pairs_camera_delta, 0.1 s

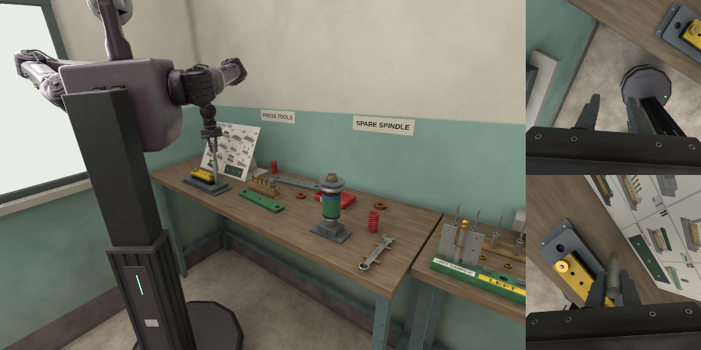R -266 -137 1452, 7 92 38, 96 -17 23, 20. L -654 -215 1324, 8 92 37, 94 6 -35, 38. Base. Camera 561, -8 -92 -37

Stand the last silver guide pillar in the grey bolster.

R: position x=-33 y=-35 z=-18 grip=-19 | L: position x=+0 y=+0 z=-1 rotation rx=+0.1 ry=+0.0 rz=+0.0 | base forward=+0 left=+0 turn_left=+0.0
